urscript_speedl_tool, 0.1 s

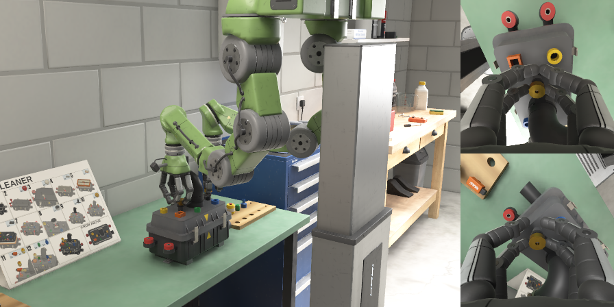R -56 513 1689, 0 100 0, 22 0 -98, 13, tips 18 -17 144, 18 12 143, -18 19 146, -18 -19 147. L -165 514 1559, 1 100 0, -70 0 71, 0, tips 19 9 142, 18 -5 141, -18 -18 146, -18 18 146. Base. Camera 1480, 0 23 97, 100 -1 0

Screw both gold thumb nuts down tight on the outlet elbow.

speedl(in_tool([0.000, 0.000, 0.000, 0.00, 0.00, 0.00]), a=5) # right
rq_move(255) # right
set_thumb([0.000, 0.170, -0.106]) # right
set_index([0.000, -0.224, -0.163]) # right
set_middle([0.000, -0.213, -0.169]) # right
set_ring([0.000, 0.214, -0.173]) # right
speedl(in_tool([0.000, 0.000, 0.000, 0.00, 0.00, 0.00]), a=5) # left
rq_move(223) # left
set_thumb([0.000, -0.015, -0.002]) # left
set_index([0.000, 0.016, -0.004]) # left
set_middle([0.000, 0.016, -0.003]) # left
set_ring([0.000, -0.017, -0.003]) # left
set_base([0.000, 0.000, 0.00])
